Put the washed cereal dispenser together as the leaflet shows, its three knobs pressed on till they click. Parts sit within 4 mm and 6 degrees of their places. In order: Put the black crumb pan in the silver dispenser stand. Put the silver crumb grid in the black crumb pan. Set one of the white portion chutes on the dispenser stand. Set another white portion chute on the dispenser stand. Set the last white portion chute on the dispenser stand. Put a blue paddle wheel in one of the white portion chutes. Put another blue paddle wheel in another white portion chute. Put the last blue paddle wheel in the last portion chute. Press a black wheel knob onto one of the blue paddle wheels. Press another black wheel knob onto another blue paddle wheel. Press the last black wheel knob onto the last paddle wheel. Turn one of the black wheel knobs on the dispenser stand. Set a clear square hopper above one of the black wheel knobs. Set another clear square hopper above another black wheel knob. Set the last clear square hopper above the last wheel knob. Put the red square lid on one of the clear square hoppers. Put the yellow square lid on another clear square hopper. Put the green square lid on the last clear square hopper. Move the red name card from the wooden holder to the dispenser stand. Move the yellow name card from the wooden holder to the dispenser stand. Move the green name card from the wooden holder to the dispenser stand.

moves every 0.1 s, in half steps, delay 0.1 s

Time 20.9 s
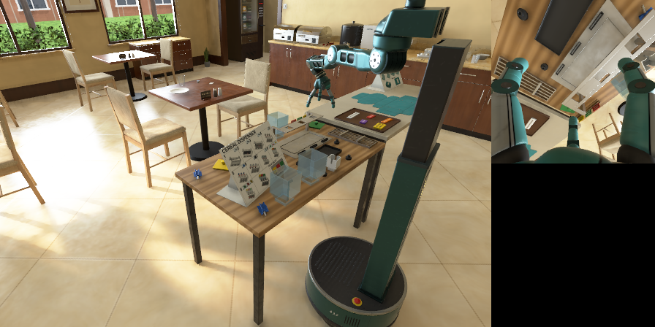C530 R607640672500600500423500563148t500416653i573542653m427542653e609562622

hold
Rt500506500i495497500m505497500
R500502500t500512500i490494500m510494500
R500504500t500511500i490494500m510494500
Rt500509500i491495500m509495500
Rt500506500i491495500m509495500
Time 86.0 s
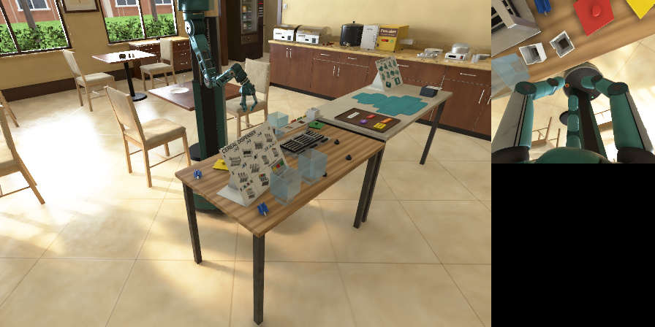C530 R497650682498600497401499516032t500476652i521512653m479512653e440618733

B512500517
B521501531
R501502495 B531501545
B539502556
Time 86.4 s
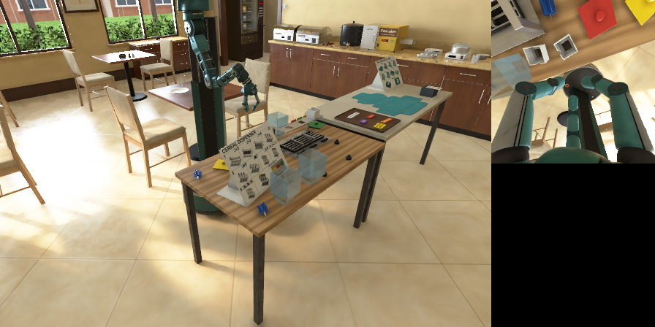C530 R501650681498600497401499511032t500476652i521512653m479512653e441618728

B545503565
R502502499 B550504572
B554505577
B557505579
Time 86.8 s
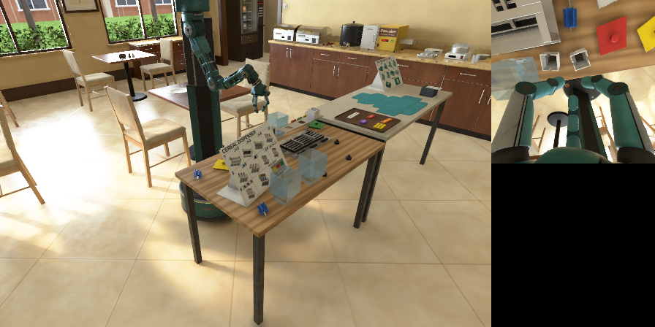C530 R517650677499600497400499492032t500476652i521512653m479512653e449618714

B558506579
B558506578
B556505573
B552505566
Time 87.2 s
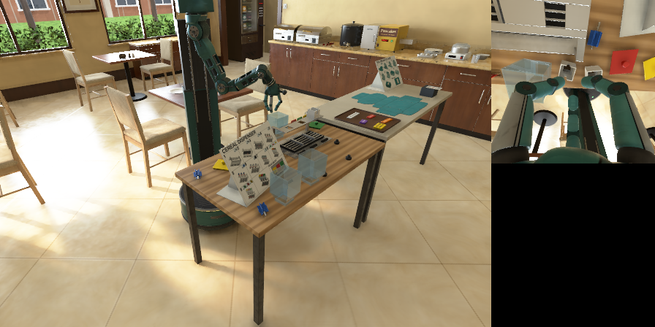C530 R537650678500600497405499468032t500476652i521512653m479512653e462618698

B547504561
B541504551
B535503542
R498498501 B526502531
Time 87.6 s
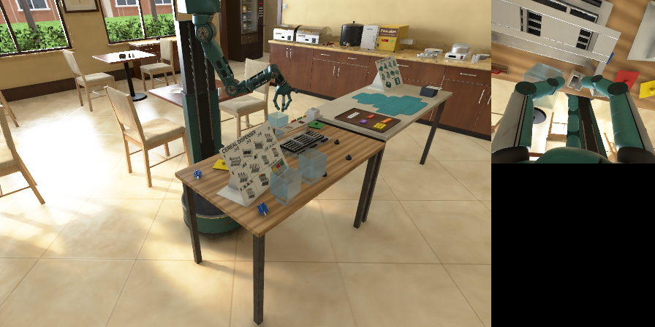C530 R553651682500600497413498451032t500476652i521512653m479512653e476618687

B517502519
B508502509
R497498502
hold
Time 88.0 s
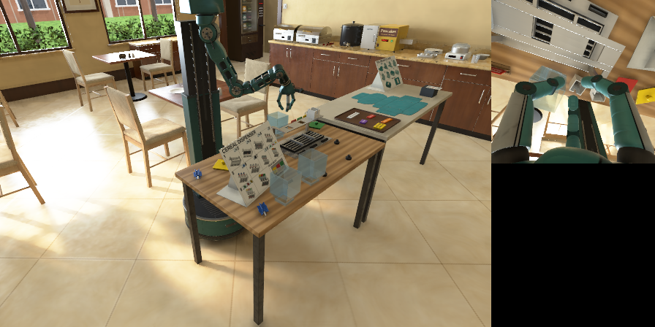C530 R558651682500600497415498447032t500476652i521512653m479512653e482618682

hold
hold
hold
hold
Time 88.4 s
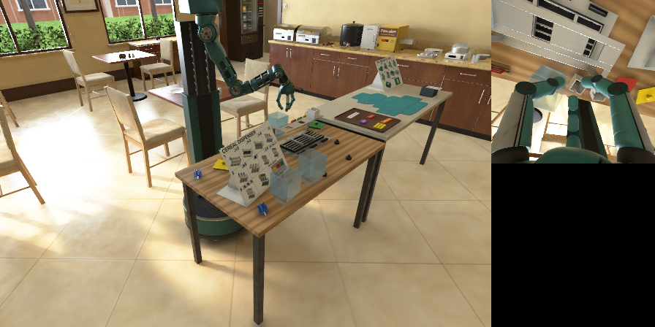C530 R557650682500600497415499447032t500476652i521512653m479512653e482618682

hold
hold
R487506501 B500500500
R473516502
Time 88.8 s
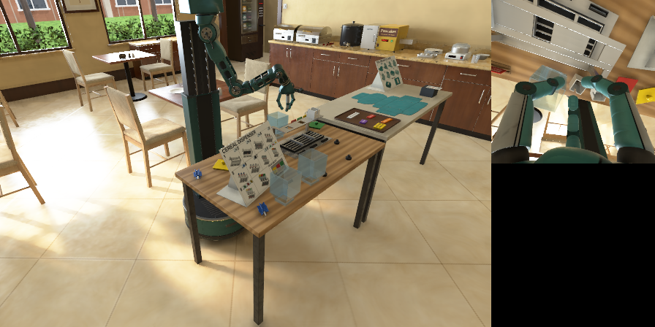C530 R557650683501600497415499447032t500476652i521512653m479512653e482618683

R452532501503500501500
R431546502
R419562505503500501500
R413574506
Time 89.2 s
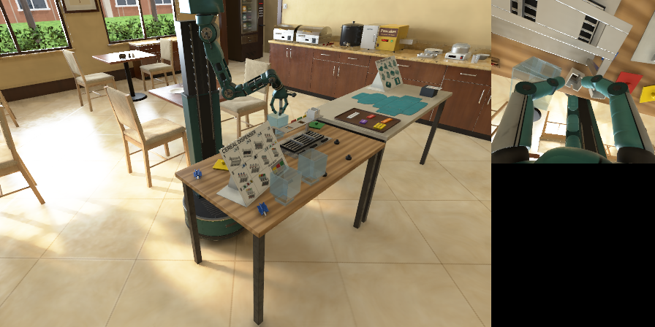C530 R545659683500600498415499447032t500476652i521512653m479512653e471622683

R414580505502502499500
R421582505
R442580505503500501500
R462574502
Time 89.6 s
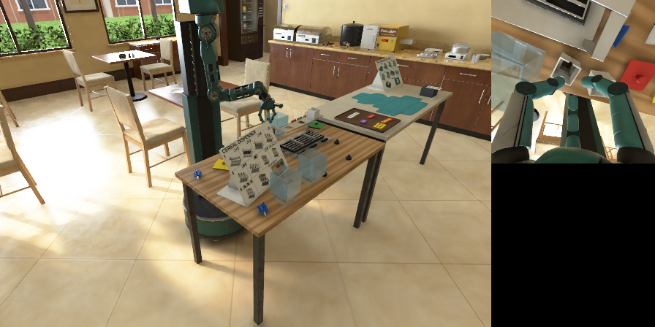C530 R527676685500600499415500447032t500476652i521512653m479512653e449626686

R482556501
R496536500
R500518500
R500506500
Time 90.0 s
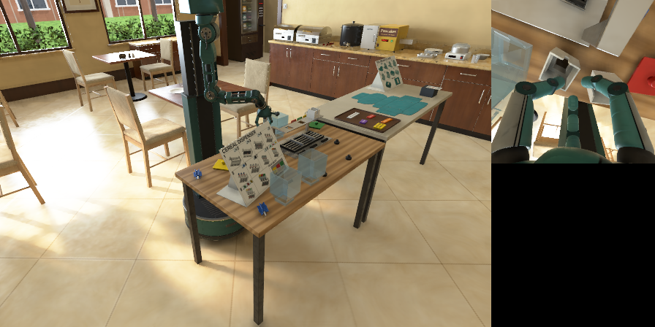C530 R524687685500600500415500447032t500476652i521512653m479512653e444626687

R500502500
hold
hold
R502508499t500502500i497498500m503498500
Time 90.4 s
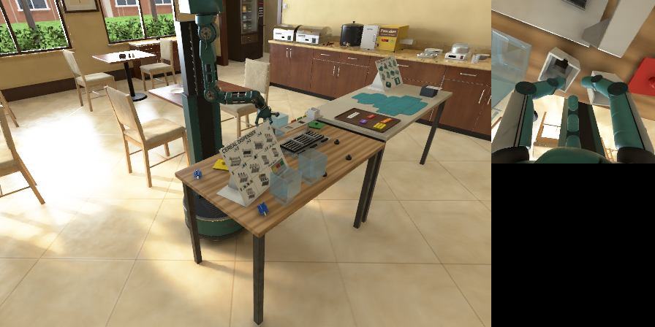C530 R523688685500600500415500447032t500476652i521512653m479512653e444626687

R502518499t500505500i495497500m505497500
R500526500500502500500
R500530500t500505500i495497500m505497500
R500526500t500505500i495497500m505497500
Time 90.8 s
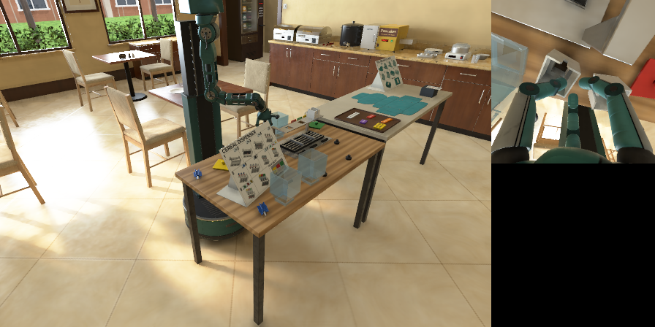C530 R524692685500600500415500448022t500480652i517510653m483510653e444626687

R499520498t500505500i495497500m505497500
Rt500505500i495497499m505497499
R500502500t500505500i495497499m505497499
Rt500505500i495497500m505497500
